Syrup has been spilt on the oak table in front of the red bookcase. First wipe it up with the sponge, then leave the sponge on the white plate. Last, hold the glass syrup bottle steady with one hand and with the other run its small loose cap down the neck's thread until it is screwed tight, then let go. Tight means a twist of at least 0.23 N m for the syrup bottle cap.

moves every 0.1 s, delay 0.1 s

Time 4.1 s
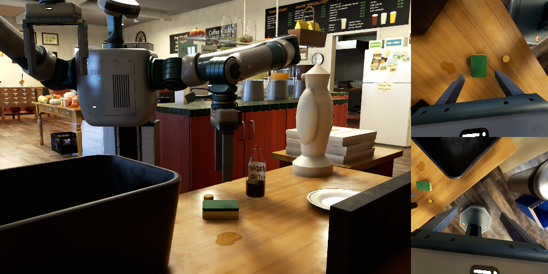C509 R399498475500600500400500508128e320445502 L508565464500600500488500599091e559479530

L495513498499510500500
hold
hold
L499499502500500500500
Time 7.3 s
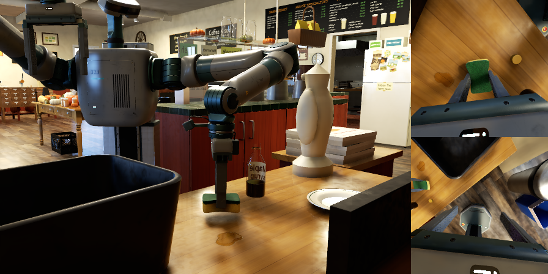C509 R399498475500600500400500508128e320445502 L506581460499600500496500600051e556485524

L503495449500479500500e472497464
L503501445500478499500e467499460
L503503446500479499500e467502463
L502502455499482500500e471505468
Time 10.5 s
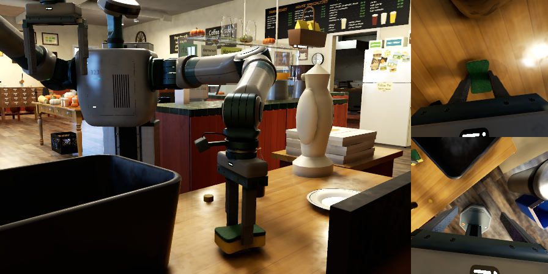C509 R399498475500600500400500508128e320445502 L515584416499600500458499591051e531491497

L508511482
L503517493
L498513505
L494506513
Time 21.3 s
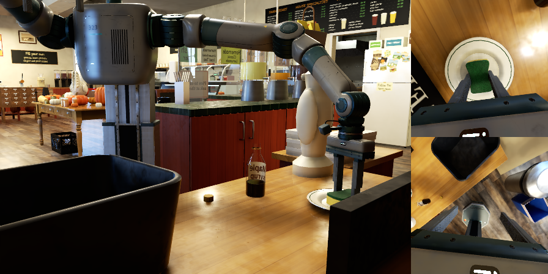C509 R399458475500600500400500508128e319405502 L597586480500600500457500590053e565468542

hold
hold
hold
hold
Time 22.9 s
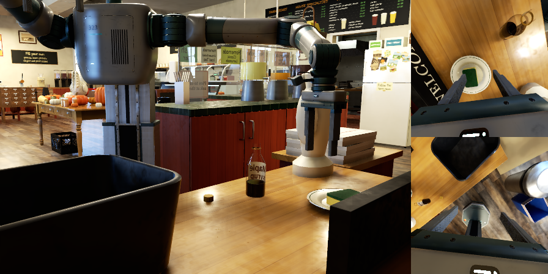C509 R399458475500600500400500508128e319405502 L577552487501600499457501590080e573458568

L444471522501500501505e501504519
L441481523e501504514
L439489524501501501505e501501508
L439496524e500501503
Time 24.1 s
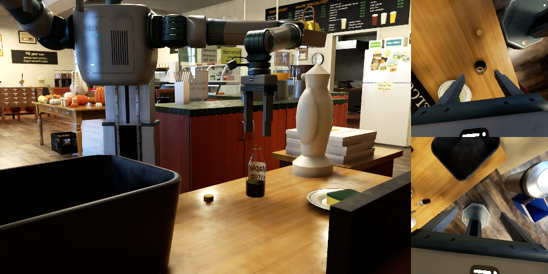C509 R399458475500600500400500508128e320406502 L536542503500600500458500591088e574459577

L499507501
L499517501
L499527502
L499532502
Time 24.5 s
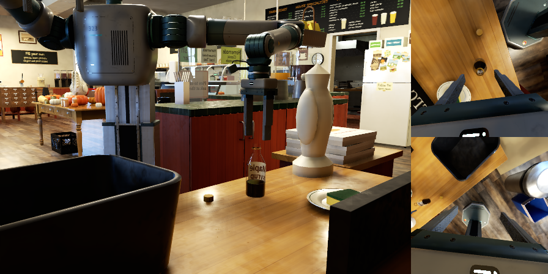C509 R399458475500600500400500508128e320405502 L536546503500600500458500591088e574459577

L499536502
L499536502
L499537502
L498535502
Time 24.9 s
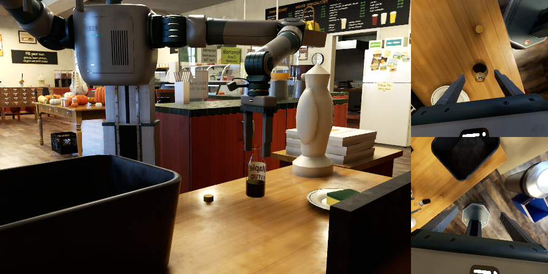C509 R399458475500600500400500508128e320406502 L536559503500600500458500591088e574459573

L499532502
L499525501
L499515501
hold
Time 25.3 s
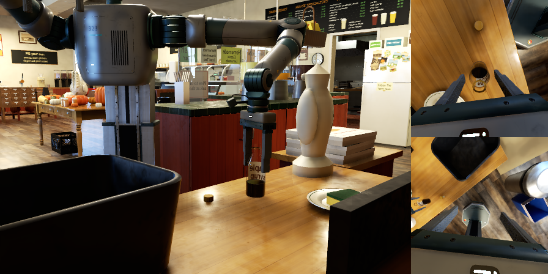C509 R399458475500600500400500508128e320405502 L535570503500600500458500591088e573460567

hold
L499499501500499500460
L499499501500499500460
L499499501500500500460
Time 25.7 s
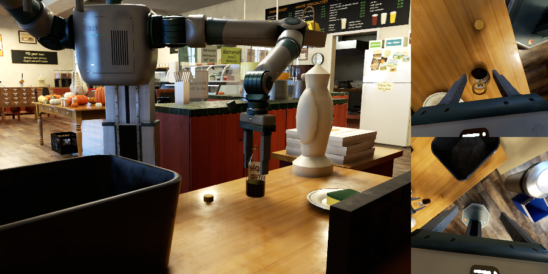C509 R399458475500600500400500508128e320405502 L535571503500600500457500590062e573460566

L499499501500500500490
L499499501500500500490
L499499501500500500490
hold
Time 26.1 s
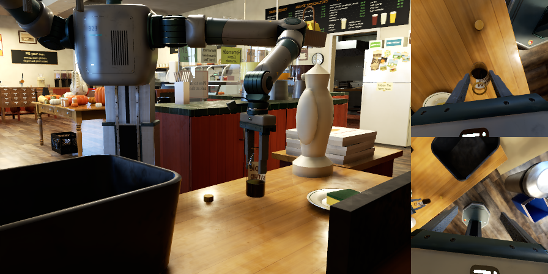C509 R399458475500600500400500508128e320405502 L535571503500600500457500590059e573460566

hold
hold
hold
L499490502
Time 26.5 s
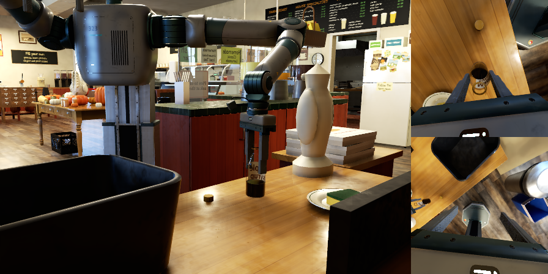C509 R399458475500600500400500508128e320406502 L535571503500600500457500590059e573460566

L497482503
L489479509
L478482516
L467489525
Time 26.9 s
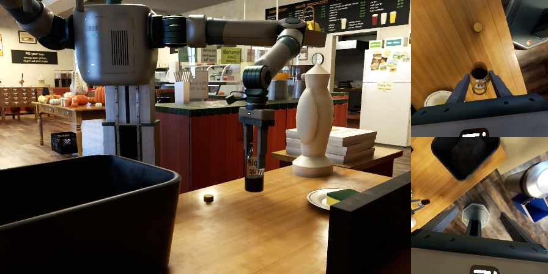C509 R399458475500600500400500508128e320406502 L533567505500600500457500590059e573460569

L461494529
L462498529
L467501526
L477506518
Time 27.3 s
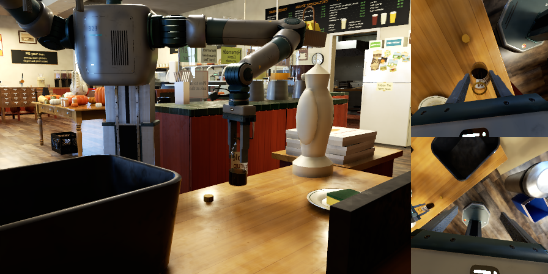C509 R399458475500600500400500508128e320405502 L521565514500600500457500590059e573460570

L486510511
L494514506
L497513503
L499509502
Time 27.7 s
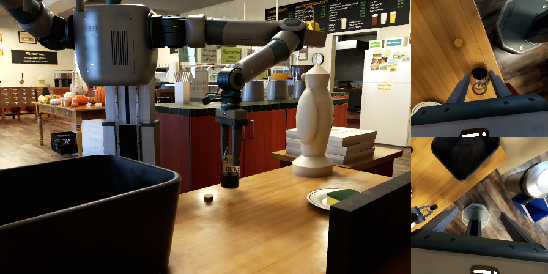C509 R399458475500600500400500508128e320406502 L516569517500600500457500590059e573461567

hold
hold
hold
hold
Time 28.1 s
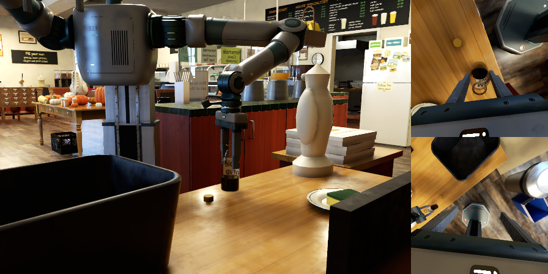C509 R399458475500600500400500508128e320405502 L516571518500600500457500590059e573461565

L499500501500500500527
hold
hold
hold
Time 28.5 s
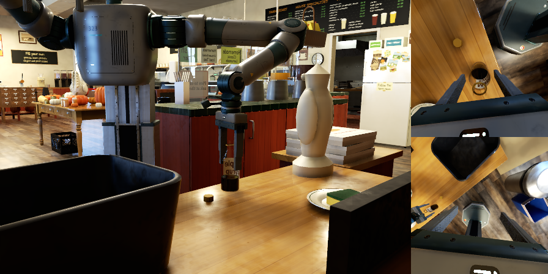C509 R399458475500600500400500508128e320405502 L516571518500600500457500590086e573461565

hold
hold
L499487501
L499474501
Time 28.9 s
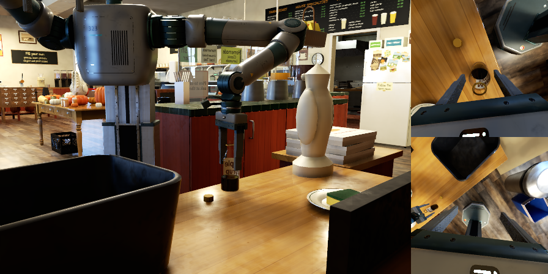C509 R399458475500600500400500508128e320406502 L516571518500600500457500590086e573461565

L499457500
L499445501
L498440499500499500500
L496442497500497500497
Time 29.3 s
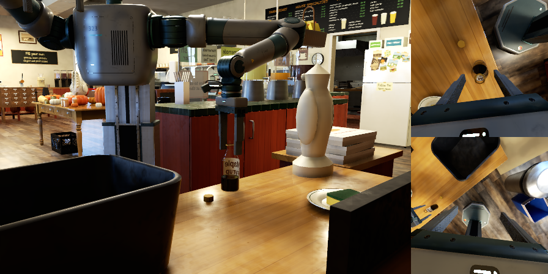C509 R399458475500600500400500508128e320405502 L516556517500600500457500590086e574459571

L494459494500491500500
L493477491500484499497
L491492489501480500500
L490498488500478500500
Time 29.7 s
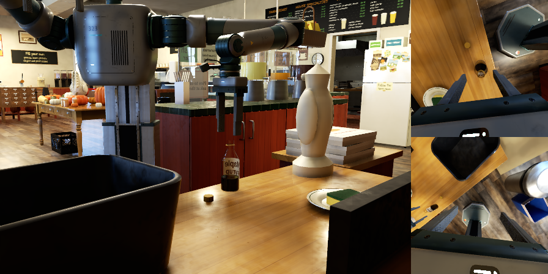C509 R399458475500600500400500508128e320406502 L515543515500600500446500584080e574457574

L490500487500477500500
L489501487500477500495
L489501487500478500500
Re500501499 L489501487500478500497e495498476
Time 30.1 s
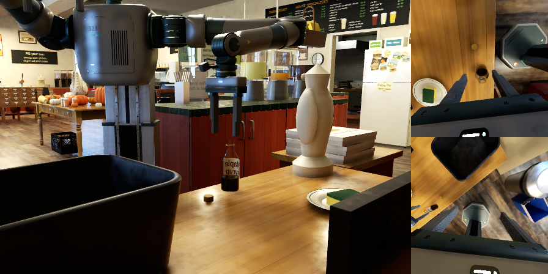C509 R399458475500600500400500508128e320406502 L511544510500600500425500566075e573458567

L489501487500478500500
L489500486500477500500
L490501487500477500500
L490502487500477500495
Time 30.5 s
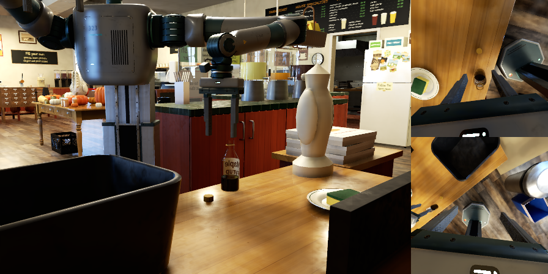C509 R399458475500600500400500508128e320405502 L508544505500600500410500543072e571457559

L490502488500478500500
L490503488499478500500
L490503489499478500500
L491504490500478500495
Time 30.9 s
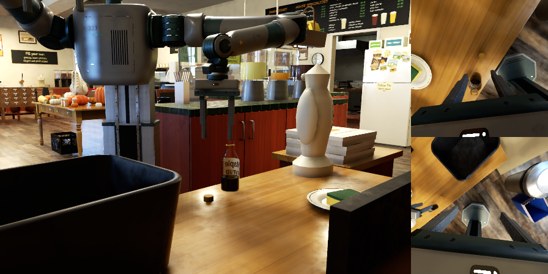C509 R399458475500600500400500508128e320405502 L505546500500600500401500517067e570457552

L492505491500478500500e494498481
L493506491500477500497
L493507491499478500500
L492511491500479500500
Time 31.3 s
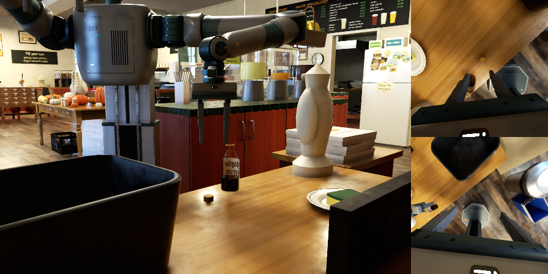C509 R399458475500600500400500508128e320406502 L502548496500600500401500489059e568457546

L491527490500486500500
L490544488500493500496
L492557491
L496559496
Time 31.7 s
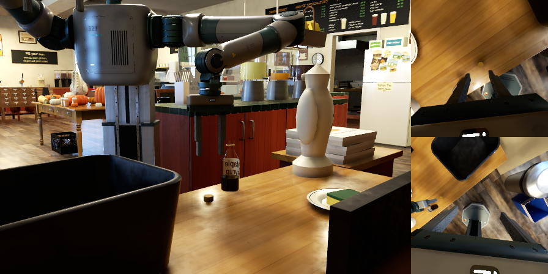C509 R399458475500600500400500508128e320405502 L499559492500600501404500474055e565460539

L499551500e490518484
L500538502e492513488
L499521502
L499509501
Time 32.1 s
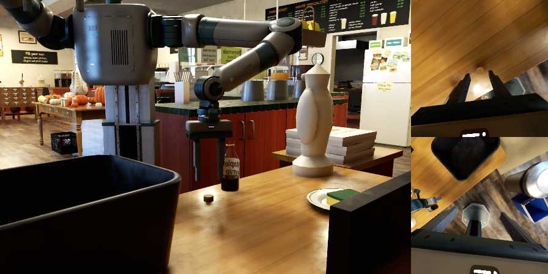C509 R399458475500600500400500508128e320405502 L499576492500600501404500474055e561466532

hold
hold
hold
L499506501500500500497
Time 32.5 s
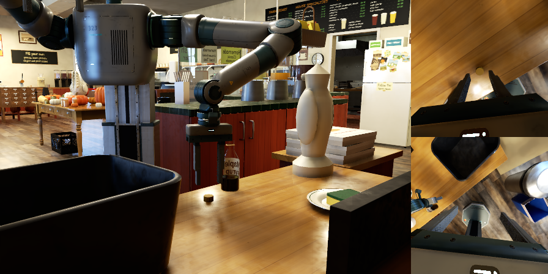C509 R399458475500600500400500508128e320405502 L499578492500600500403500474055e560467532

L499514501500500500496
L499522501
L499524501
L499523502
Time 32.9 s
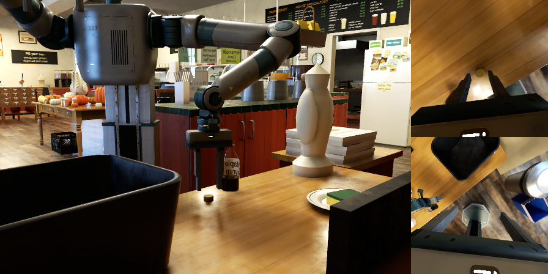C509 R399458475500600500400500508128e320405502 L499583492500600500403500474051e559469530

L499520501
L499513501
hold
hold
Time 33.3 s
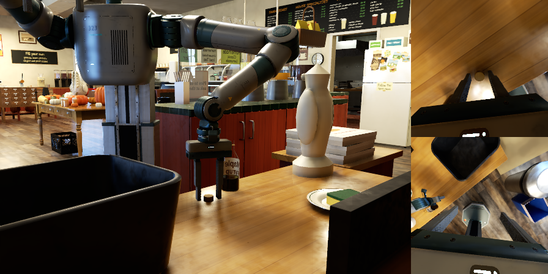C509 R399458475500600500400500508128e320405502 L499590492500600500403500474051e558473528

L499499501499500499460
L499499501499500499460
L499499501500500500460
L499498501500500500471
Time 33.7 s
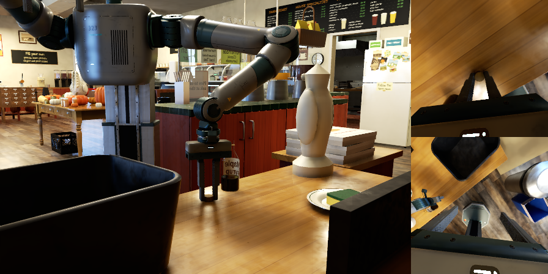C509 R399458475500600500400500508128e320405502 L499590492500600500403500474029e557473528

hold
hold
hold
hold
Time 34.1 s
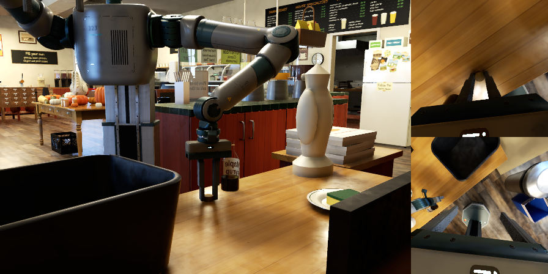C509 R399458475500600500400500508128e320405502 L499590492500600500403500474029e557473528

hold
R505506505502503498500 L499490501500496500500
R513515509504505495500 L499480501500492500500
R523526513506509492500 L500467501500487500500e507484507
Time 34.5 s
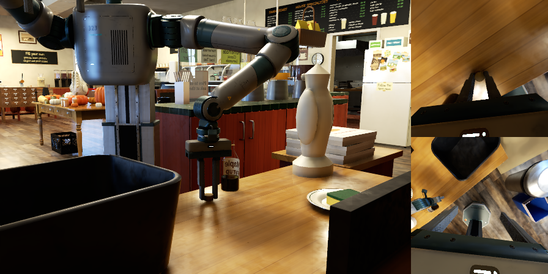C509 R400459476501600502401501510128e320406502 L499588492500600500404500471029e558473528

R531534517508512490496 L500459502500483500500
R536539519510514488500 L500457502500481500500
R538542520510515487500 L499460502500480500500
R538542520510515487500e502535486 L500464502501479500500
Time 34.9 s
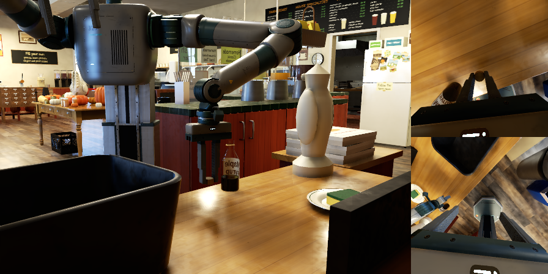C509 R411472481514599510404511525124e320413498 L499575492500600499412500453029e561467533

R539541520510515487497e502536487 L499465502501479500500
R539541520511515487500e502537488 L500465502500478500500
R539541519511515487500e503540488 L500465502500479500500
R539541519511515487500e503541489 L501466502500479500500
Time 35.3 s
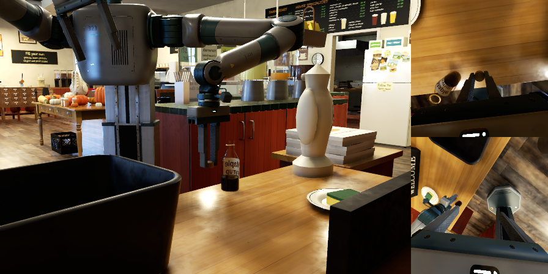C509 R425487487531593518412520544121e321425493 L499563492500600500427500431029e563463537

R539540519510515486497e504544490 L501467504501479500500
R539540518510515486500e502543492 L502470506501478500500
R539541518510515486500 L504473509500478500500
R539540517510515487500 L506476512500479499500
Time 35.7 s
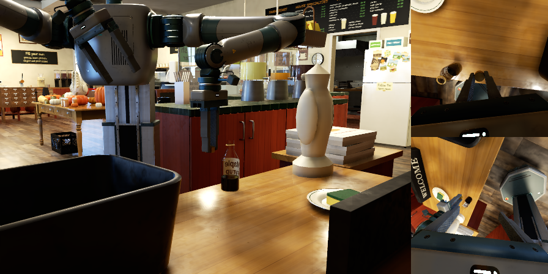C509 R439501494548585523426526562118e322439490 L500552493500600500448500415029e565460541

R539540517510515487497 L509479516500479499500
R539540517510515487500 L513483520500479500500
R538540517511515486500 L516487525500479500500
R538540517510515486500 L519492531500479500500
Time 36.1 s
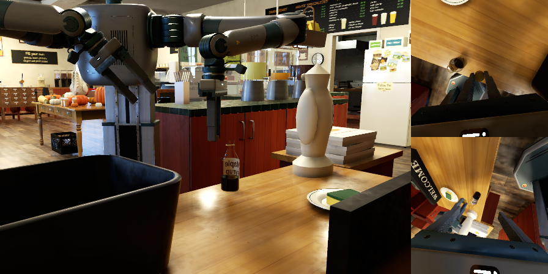C509 R453516499564573523442527577115e325454488 L503545499500600500471500404029e568458548

R538539516510515487497 L521496535501479500500
R538539516510515487500 L523499536501479500500
R538540516510515487500 L523500535500480500500
R537540516510515487500 L519500529500484500500
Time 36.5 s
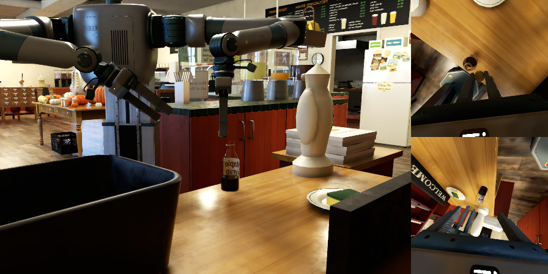C509 R467530504578559518462523589112e330472488 L511544510500600500497500400029e572458564

R537540516510515487500 L513499523500488500500
R538541515510515488500 L507499514
R539544516509515488497 L503499506500497499500
R541546515508514489497
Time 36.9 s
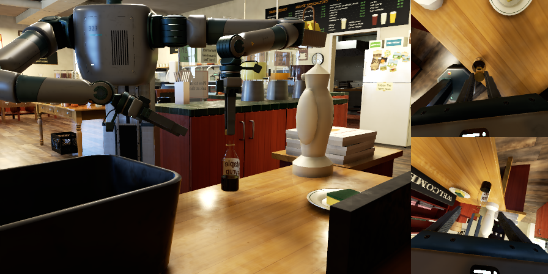C509 R481544510589545511480515597111e335502497 L516544518500600500510500401029e574457576

R540547515508514489500
R540545515508514489500e533573567 L499499501
R537544515508513490500e534563567
R531536513506511492500e530547558
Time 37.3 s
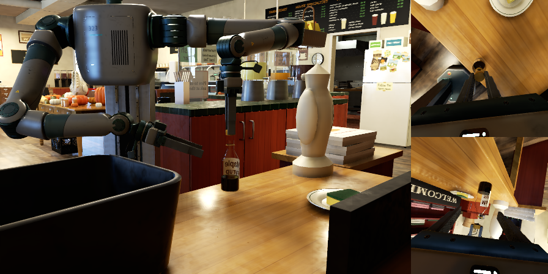C509 R495560516595532501497506600109e345532518 L516544517500600500511500401029e574457576

R523528510504509494500e525533546
R513516505e515519528
R505508502501503499500e508509514
hold
